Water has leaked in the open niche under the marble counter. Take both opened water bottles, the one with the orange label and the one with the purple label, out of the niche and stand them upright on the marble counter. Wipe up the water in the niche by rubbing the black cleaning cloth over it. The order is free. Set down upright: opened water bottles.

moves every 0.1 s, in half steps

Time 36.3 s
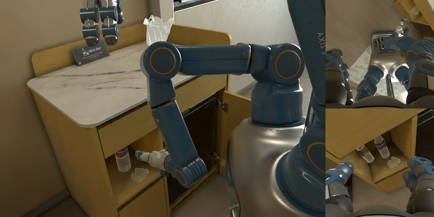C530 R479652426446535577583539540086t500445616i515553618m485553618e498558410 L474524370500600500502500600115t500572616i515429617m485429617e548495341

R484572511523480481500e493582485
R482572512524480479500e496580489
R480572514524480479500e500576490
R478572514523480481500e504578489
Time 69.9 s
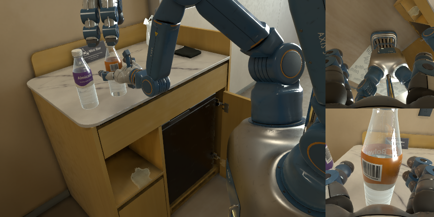C530 R449587475430500572572500570086t500445616i515554617m485554618e520514426 L475524370500600500502500600115t500572616i515429617m485429617e549495340

R504500499e473534426
Re474538428
R507498495t500504500i500495500m500496500e478536437
R516496487t500505500e486526458
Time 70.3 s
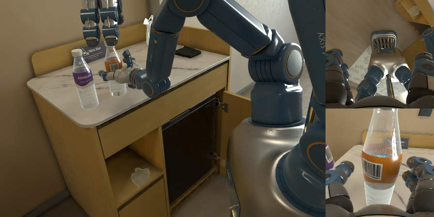C530 R449587474430500572572500570083t500446616i515552617m485552618e519517412 L474524370500600500502500600115t500572616i515429617m485429617e549495340

R528494476i500495500m500496500
R545494459t500501500i500499500m500499500
R559490456500500498500t500505500i500496500m500496500
R564486475497502493500t500502500i500498500m500498500
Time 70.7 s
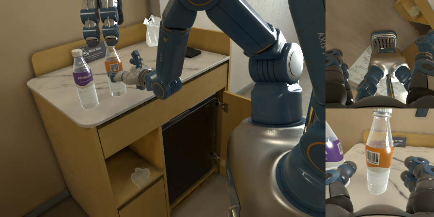C530 R459585466430502571571499570076t500450616i515549617m485549618e525513407 L474524370500600500502500600115t500572616i515429617m485429617e549495340

R565482510491504487500t500505500i500496500m500497500
R566478546488504480500t500499500i500499500m500499500
R569476570485504476500t500499500
R570476580483506475500i500501500
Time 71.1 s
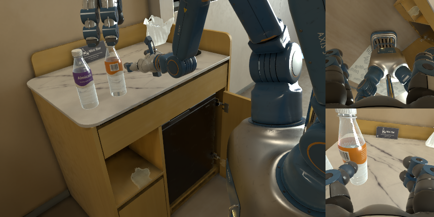C530 R473581477434520572573495568073t500451616i515547617m485548618e540500420 L475524370500600500502500600115t500572616i515429617m485429617e549495340

R570472580485506474500
R567464575488504478500e591474572
R566464569488504480500e568484515
R560474560488504480500e537490483
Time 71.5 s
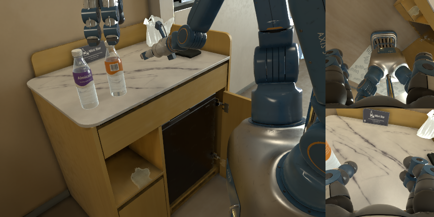C530 R486578493441540570573489567074t500451616i515548617m485548618e565493440 L475524370500600500502500600115t500572616i515429617m485429617e548496340

R551474551489502484500e515492473
R551478551489502486500e502496477
R561484564488504482500e493500487
R575490583483506477500
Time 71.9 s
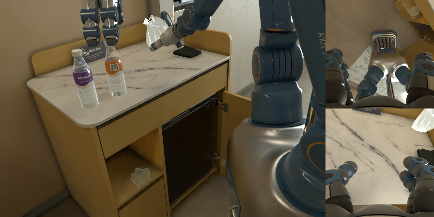C530 R493575503447552567573487567074t500451616i515548617m485548618e571491433 L475524370500600500502500600115t500572616i515429617m485429617e548495340

R577490593479506478500
R574494596479504478500
R569500595482504479500
R550504582482500481500e417518532
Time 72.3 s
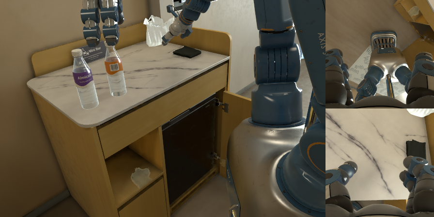C530 R505575525460572557571485569074t500451616i515548617m485548618e569492439 L475524370500600500502500600115t500572616i515429617m485429617e548495340

R543506575482498483500e413524537
R540512570485500485500
R535514567487500486500
R531518567488500488500e427540555
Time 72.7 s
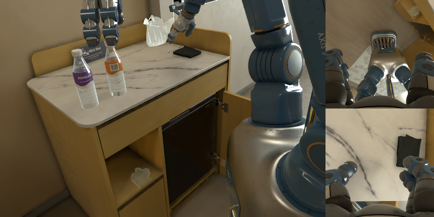C530 R510578540467581548568485572074t500451616i515548617m485548618e560496450 L475524370500600500502500600115t500572616i515429617m485429617e549495340

R530522570488500488500e404552553
R526528572485500487500e390566554
R528532580483500485500e395584569
R532534590480500483500
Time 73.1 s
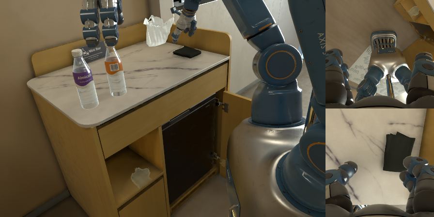C530 R515584559476590537566487574074t500451616i515548617m485548618e546507464 L474525370500600500502500600115t500572616i515429617m485429617e549495340

R534534591480500483500
R533532587481500485500
R529526566486500490500
R522516543493500493500
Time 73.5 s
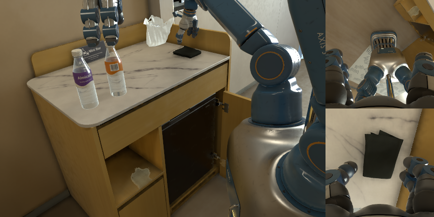C530 R520590575485596525564491576074t500451616i515548617m485548618e540528484 L474524370500600500502500600115t500572616i515429617m485429617e549495340

R514504520497500496500
R507500505
hold
hold
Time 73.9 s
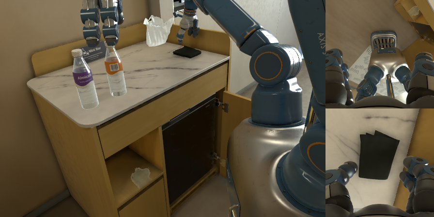C530 R521590577486596523564491576074t500451616i515548617m485548618e541532488 L475524370500600500502500600115t500572616i515429617m485429617e548495340

hold
hold
R504510497500504500500t500504500i500496500m500496500
R504524497498508498500t500509500i500490500m500491500
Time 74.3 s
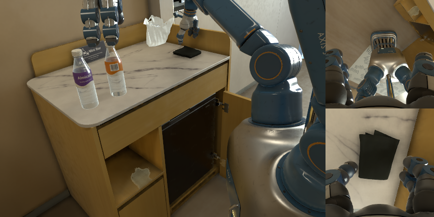C530 R521592577487596523566491575072t500452616i515546617m485546618e541532488 L475524370500600500502500600115t500572616i515429617m485429617e548495340

R502538498495514497500t500509500i500491500
R502548498493518497500t500504500i500497500m500497500
R501548496493516497500t500501500i500499500m500499500
R503544495495512497500t500505500i500495500m500495500
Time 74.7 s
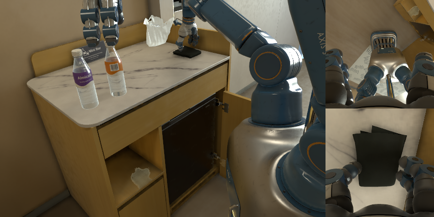C530 R521600577491598520573492568060t500458616i515541617m485541618e538538489 L474524370500600500502500600115t500572616i515429617m485429617e548495340

R504536497498508498500t500505499i500496499m500496499
R504530497498504500500t500502500i500498500m500498500
R503524495t500502500i500498500m500498500
R503518495t500506499i500495499m500495499
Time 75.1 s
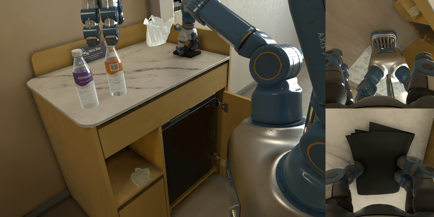C530 R521607577492598519575493565053t500462616i515537617m485538617e537542491 L475524370500600500502500600115t500572616i515429617m485429617e548495340

Rt500510498i500492499m500492499
Ri500492498m500492498
R506510499i500495499m500494499
Rt500502500i500497500
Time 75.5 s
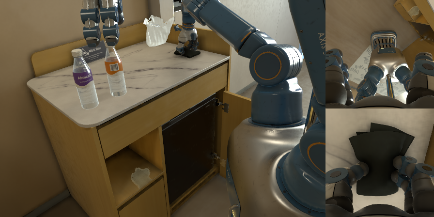C530 R521607577492598519575493565037t500471614i515530616m485531616e537542491 L475524370500600500502500600115t500572616i515429617m485429617e548495340

R504508497t500500501i500500501m499499501
Rt500499501
Rt500500501i500499501m499499501
Rt500506499i500494499m500494499
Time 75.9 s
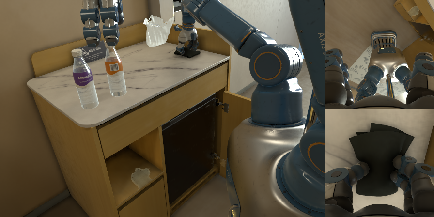C530 R520607577492598519575493565036t500471614i515530617m485530616e537542491 L475524370500600500502500600115t500572616i515429617m485429617e548495340

Rt500512495i500488496m500488496
Rt500515493i500486494m500486495
Rt500513494i500488495m499488496
Rt500508497i500492497m499491498
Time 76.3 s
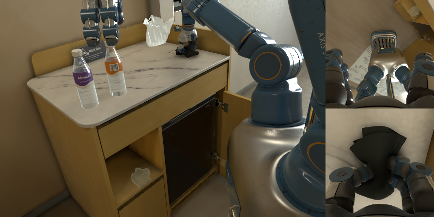C530 R521608577493598519575493565013t500483609i515518613m486519613e537542491 L475524370500600500502500600115t500572616i515429617m485429617e548495340

Rt500506499i500494499
Ri500494499m499493498
Rt500506498i500493498m499493498
Rt500507497i500493497m499492497
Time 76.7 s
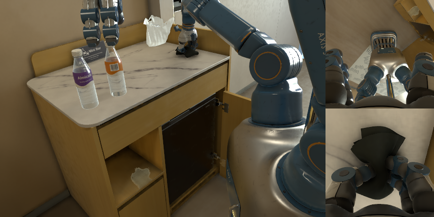C530 R521608577493598519575493565010t500484611i515517614m486518614e537542491 L475524370500600500502500600115t500572616i515429617m485429617e548495340

Ri500492497m499491497
Rt500508496m499491496
Ri500492496
Rt500509496i500492496m499491496
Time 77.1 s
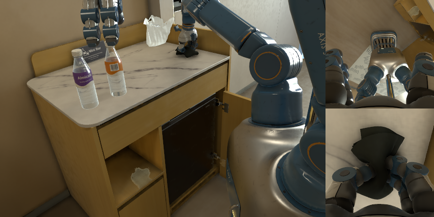C530 R521608577493598519575493565009t500485611i515516614m486517615e537542491 L475524370500600500502500600115t500572616i515429617m485429617e548495340

hold
Rt500509495
Ri500491495m499490495
Rt500509494m499489495
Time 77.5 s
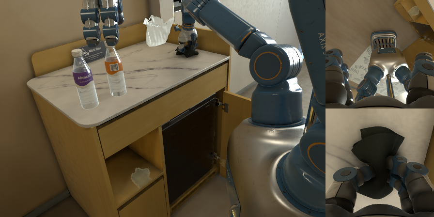C530 R521608577493598519575493565009t500485612i515516615m486517615e537542491 L475524370500600500502500600115t500572616i515429617m485429617e548495340

hold
hold
Ri500490495
hold
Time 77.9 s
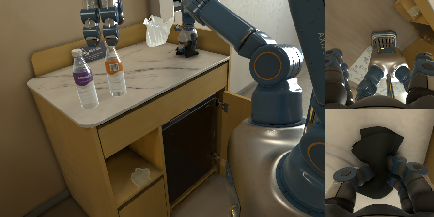C530 R521608577493598519575493565008t500485612i515516615m486517615e537542491 L475524370500600500502500600115t500572616i515429617m485429617e548495340

hold
hold
Rt500510494
hold
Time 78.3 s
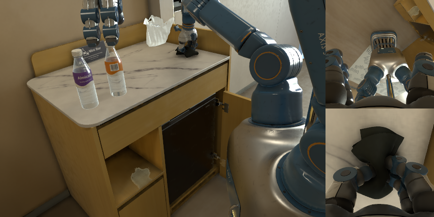C530 R521608577493598519575493565008t500485612i515516615m486517615e537542491 L475524370500600500502500600115t500572616i515429617m485429617e548495340

hold
hold
hold
hold
